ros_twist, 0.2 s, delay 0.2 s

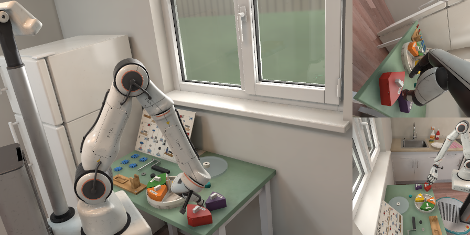R 441 92 101, 49 23 -84, -34 94 5, 24, tips 22 35 177, 22 99 178, 9 61 105, -14 57 94, -30 55 85. Base. Camera -69 -1045 957, 37 86 -36, 88 -44 -15

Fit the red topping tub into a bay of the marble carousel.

twist: {linear: {x: -0.001, y: 0.003, z: -0.074}, angular: {x: -0.01, y: 0.01, z: 0.00}}
gripper: {position: 0.017}
thumb: {thumb_x: 0.000, thumb_y: 0.019, thumb_z: 0.000}
index: {index_x: 0.002, index_y: -0.018, index_z: -0.002}
middle: {middle_x: 0.000, middle_y: 0.000, middle_z: 0.000}
ring: {ring_x: 0.000, ring_y: 0.000, ring_z: 0.000}
little: {little_x: 0.000, little_y: 0.000, little_z: 0.000}
cmd_vel: {linear: {x: 0.000, y: 0.000}, angular: {z: 0.00}}
